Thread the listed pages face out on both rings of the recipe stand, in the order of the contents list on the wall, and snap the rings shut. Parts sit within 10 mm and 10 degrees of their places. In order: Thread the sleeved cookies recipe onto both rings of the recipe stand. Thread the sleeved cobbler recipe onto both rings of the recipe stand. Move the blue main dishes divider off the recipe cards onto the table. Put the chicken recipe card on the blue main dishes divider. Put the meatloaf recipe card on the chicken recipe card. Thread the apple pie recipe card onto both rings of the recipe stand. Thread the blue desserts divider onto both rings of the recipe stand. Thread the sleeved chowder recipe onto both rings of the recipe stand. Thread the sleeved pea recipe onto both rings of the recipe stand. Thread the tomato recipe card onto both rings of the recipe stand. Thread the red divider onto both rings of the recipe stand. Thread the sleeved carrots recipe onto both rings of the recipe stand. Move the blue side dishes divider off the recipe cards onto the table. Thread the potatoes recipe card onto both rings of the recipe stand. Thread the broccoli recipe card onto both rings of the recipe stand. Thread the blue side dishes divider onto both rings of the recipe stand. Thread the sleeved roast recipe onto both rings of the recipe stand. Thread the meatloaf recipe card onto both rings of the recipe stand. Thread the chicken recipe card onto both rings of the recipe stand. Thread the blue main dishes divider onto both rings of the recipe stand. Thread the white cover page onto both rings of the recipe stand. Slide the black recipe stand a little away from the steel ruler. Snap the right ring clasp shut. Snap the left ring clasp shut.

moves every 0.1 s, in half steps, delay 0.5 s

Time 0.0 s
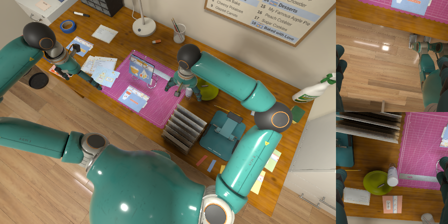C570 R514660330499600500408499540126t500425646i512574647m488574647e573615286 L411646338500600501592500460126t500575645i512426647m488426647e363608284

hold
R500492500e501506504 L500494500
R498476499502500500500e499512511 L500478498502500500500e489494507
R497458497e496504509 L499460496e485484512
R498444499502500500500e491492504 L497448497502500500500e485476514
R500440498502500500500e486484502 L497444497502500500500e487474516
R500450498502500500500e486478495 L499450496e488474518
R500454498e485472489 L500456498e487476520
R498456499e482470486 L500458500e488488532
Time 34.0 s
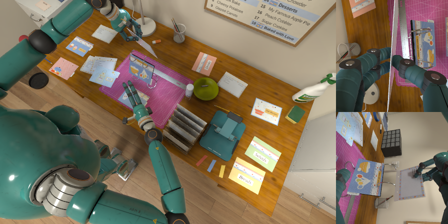C570 R457668332454515587502402518120t500431646i512568647m488568647e502645210 L461654402544589509437538432000t500507645i512494647m488494647e370633376

hold
L498500490500498500500
L493500481500494500500
L492500477498492500500
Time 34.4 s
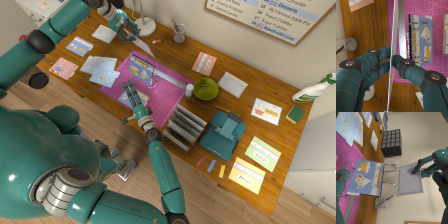C570 R457668332454515587502402518120t500431646i512568647m488568647e502645210 L457655404543590509440536428000t500507645i512494647m488494647e367634378

L495500479498492500500
L493502479500494500500
L489504482502498501500
L490502484
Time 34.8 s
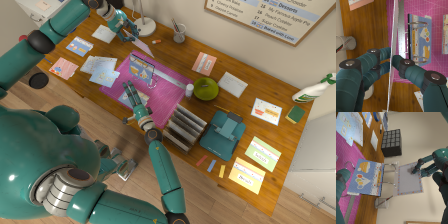C570 R457668332454515587502402518120t500431646i512568647m488568647e502645210 L456655402543590510441536428000t500507645i512494647m488494647e367635378

L494498483498500500500
L495498481500500500500
L493502481502500501500
hold
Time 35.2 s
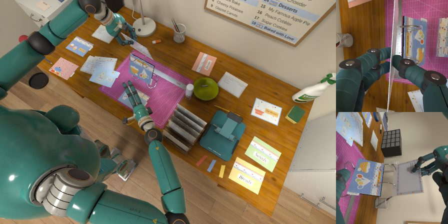C570 R457668332454515587502402518120t500431646i512568647m488568647e502645210 L455656398542590512445536425000t500507645i512494647m488494647e365637378

hold
L500500500
hold
L500500498
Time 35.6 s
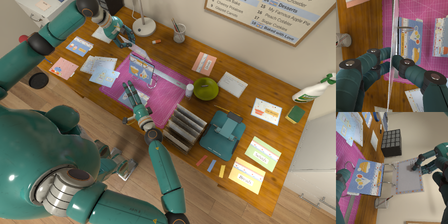C570 R457668332454515587502402518120t500431646i512568647m488568647e502645210 L453656394542590513445536425000t500507645i512494647m488494646e364639379

L491502488506498499500
L480508478509494496500
L476516471514492490500
L475522465518490483500
L476528463524494479500
L479532468524498481500
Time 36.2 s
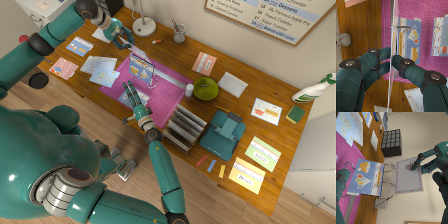C570 R457668332454515587502402518120t500431646i512568647m488568647e502645210 L452656393541590513445536425000t500507645i512494647m488494646e363639379

L489522480515500488500
hold
hold
L500500500
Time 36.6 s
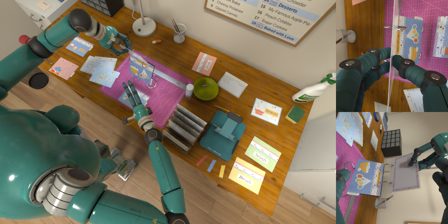C570 R457668332453515587502402518120t500431646i512568647m488568647e502645210 L448659388547585525452548426000t500507645i512494647m488494647e356647380

hold
L500502498502500500500t500490495i500509495m500510495
L496510493509500494500t500496499i500503499m500503499
L490520486516500490500t500501500i500499500m500499500
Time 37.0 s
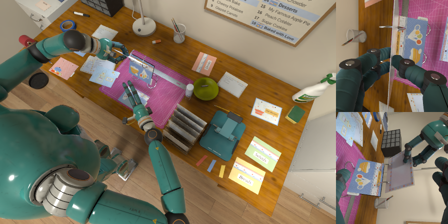C570 R457668332454515587502402518120t500431646i512568647m488568647e502645210 L445663384554576535458561432000t500507645i512494647m488494647e350654380

L487530481523500484500t500502500i500498500m500498500
L486536479530500480500t500503500i500497500m500497500
L486542479532500479500t500504500i500496500m500496500
L488544478533500477500t500512500i500488500m500488500
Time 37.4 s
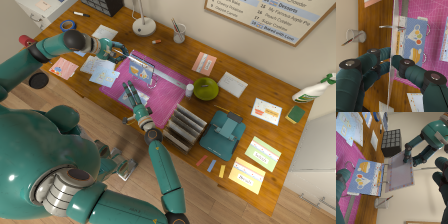C570 R457668332454515587502402518120t500431646i512568647m488568647e502645210 L445663384554576535458561433000t500507645i512494647m488494647e350654380

L489544482533498477500t500513500i500486500m500486500e459552477
L493546487533498477500i500489500
L497552495533500477500
L502560501534500479500
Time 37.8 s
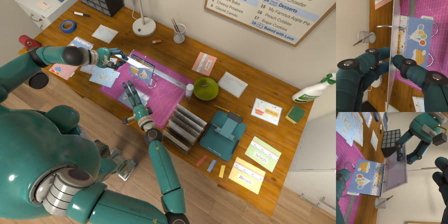C570 R457668332453515587502402518120t500431646i512568647m488568647e502645210 L443668380562563546466575444001t500510645i512492647m488492647e343662379

L506566509532500479500e472548462
L510570514528500482500e480542464
L510570516524500488500e490536468
L511570518520500491500e499532471
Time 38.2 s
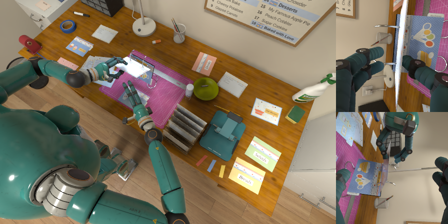C570 R457668332454515587502402518120t500431646i512568647m488568647e502645210 L441677377570539559480591464026t500522645i512479647m488479647e335673374

L511566518516502492500e504526474
L508562514513502495500e507522478
L497552505508500498500e501516481
R500500500 L483542492
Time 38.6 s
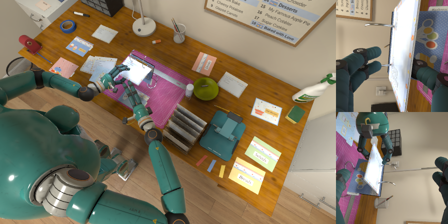C570 R457668332454515587502402518120t500431646i512568647m488568647e502645210 L442691378574514566494599486030t500524645i512477647m488477647e329684366

L462518473
L445500456500500500500
L448492460e456504491
L464494472e472500495
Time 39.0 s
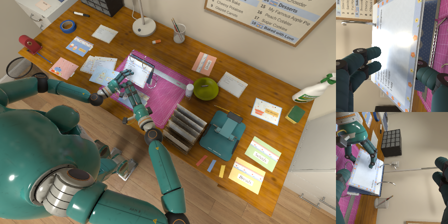C570 R457668332454515587502402518120t500431646i512568647m488568647e502645210 L444705382575501566500600499030t500524645i512477647m488477647e329690360

L484496486
hold
hold
L500500502
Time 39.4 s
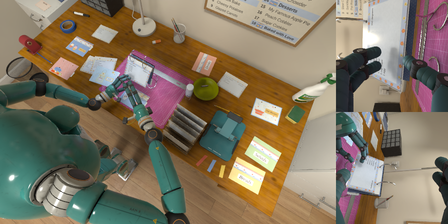C570 R457668332454515587502402518120t500431646i512568647m488568647e502645210 L437710376575500566500600500030t500524645i512477647m488477647e323693356

hold
hold
R496498516500508498500 L485490504495504505500
R491498535500518498500 L468478510486510512500
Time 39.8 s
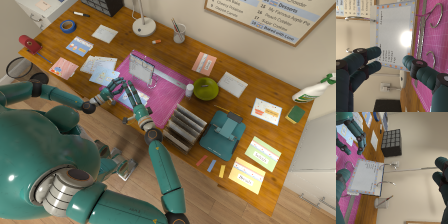C570 R457668332454515587502402518120t500431646i512568647m488568647e502645210 L432709373575500566500600500030t500524645i512477647m488477647e319693356

R486496566502530501500 L447462520474518513500
R482494589505540505500 L431452528463524509500e403394566
R477494611505550505500 L425444530456528499500
R473494620501554504500 L425438530455532487500
R472494615494554500500 L426432519465536478500
R472494606486550493500 L426426509477538475500e388430457
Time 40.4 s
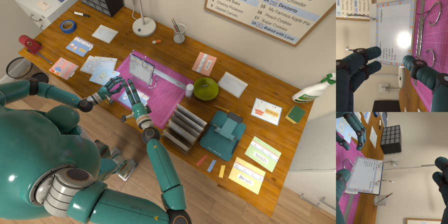C570 R456667336459515590502402518120t500431646i512568647m488568647e503644214 L429707373577506563496600496030t500524645i512477647m488477647e314689359

R473496589482546492500 L433432497490538486500e407460443
R477494572484540494500 L446442489505538497500
R479496563484538494500 L453444485512536499500
R483496577486542493500e410492622 L451438479520538505500
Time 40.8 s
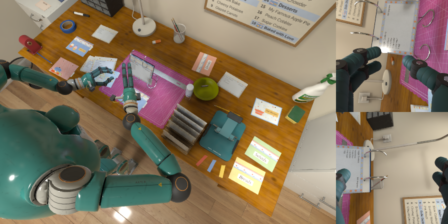C570 R453666359491511599511401512120t500431646i512568647m488568647e504657242 L414696379588522542492594468030t500524645i512477647m488477647e291666369

R483498595488546493500e392482625 L454430473528544511500
R497506594491536496500e411482589 L459426469528548513500
R519516580496520499500e446486549 L462428466526550514500
R533512549 L466424463523552511500
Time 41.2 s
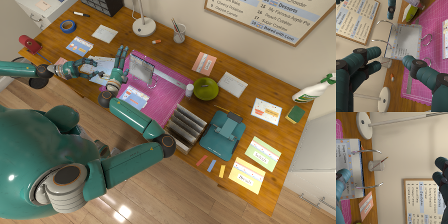C570 R448665378524521595512403519120t500431646i512568647m488568647e492663277 L401681379598515514491592462030t500524645i512477647m488477647e271656359

R532508521 L470426462516552506500
R522504505500500500500 L474438472508542498500
R506502500 L481458482502528493500
R489496488 L489478490500514494500
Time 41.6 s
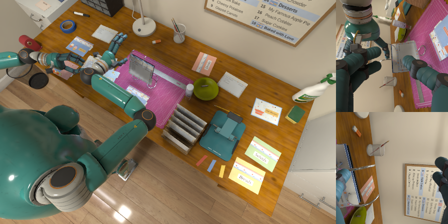C570 R446665396551528581514404524120t500431646i512568647m488568647e472660301 L390667373597523487475595483030t500524645i512477647m488477647e264649354

R477490475 L497492497499506496500
R486486454
R509486438
R549492434e560502452
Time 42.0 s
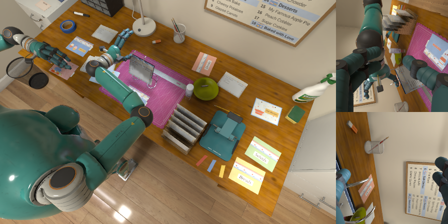C570 R451667402554528579515404524120t500431646i512568647m488568647e471659302 L383652365586530458469595505030t500524645i512477647m488477647e266643357

R580498442e574498435
R582508481e554496447
R564516525e525496475
R546516534
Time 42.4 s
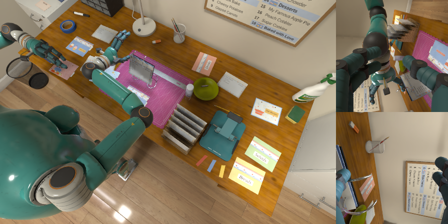C570 R448665397554528580515404524120t500431646i512568647m488568647e471660301 L382650364584528453472596507030t500524645i512477647m488477647e267645358

R533512516
R523502502
R514500497
R496498493
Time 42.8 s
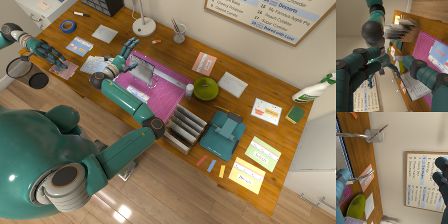C570 R461665386553528580515404524120t500431646i512568647m488568647e484660290 L382650363584528453472596507030t500524645i512477647m488477647e267645358

R482496488
R469488467500498500500
R462482440500496500500e511500485
R467484420504482501500e537502449
